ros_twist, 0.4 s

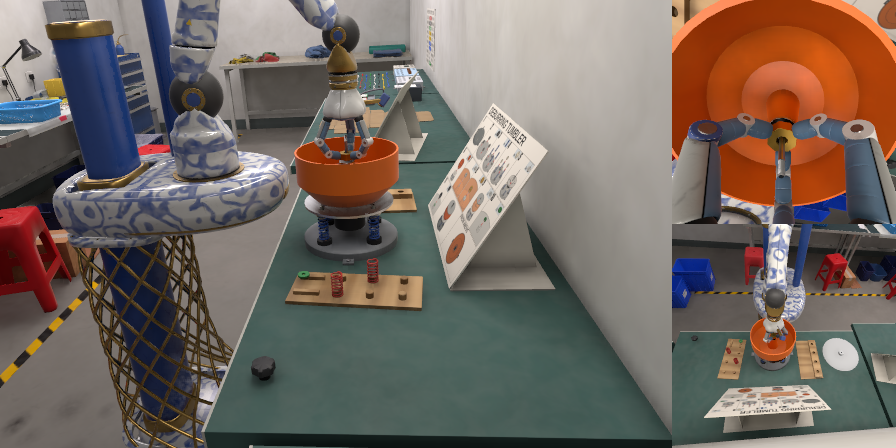R 377 -18 198, 0 0 -100, -14 -99 0, 25, tips 0 -22 132, 17 9 132, -18 9 132. Base. Camera 449 -1065 506, -9 91 -40, 100 7 -6

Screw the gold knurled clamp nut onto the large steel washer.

twist: {linear: {x: -0.005, y: -0.002, z: 0.000}, angular: {x: 0.00, y: 0.00, z: -2.11}}
gripper: {position: 0.011}
thumb: {thumb_x: 0.000, thumb_y: 0.000, thumb_z: 0.000}
index: {index_x: 0.000, index_y: 0.000, index_z: 0.000}
middle: {middle_x: 0.000, middle_y: 0.000, middle_z: 0.000}
cmd_vel: {linear: {x: 0.000, y: 0.000}, angular: {z: 0.000}}
